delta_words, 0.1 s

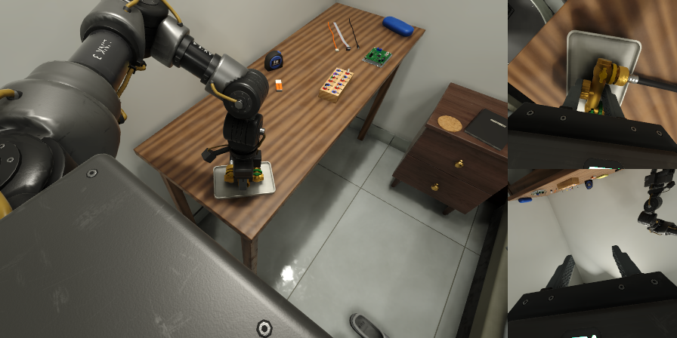R 476 441 167, -41 -11 91, -91 2 -41, 70. L -31 622 416, -4 100 1, -3 -1 100, 36. Camera 645, 0 81 59, 100 0 0

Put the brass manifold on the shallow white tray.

R right 0 L down 1 open 14
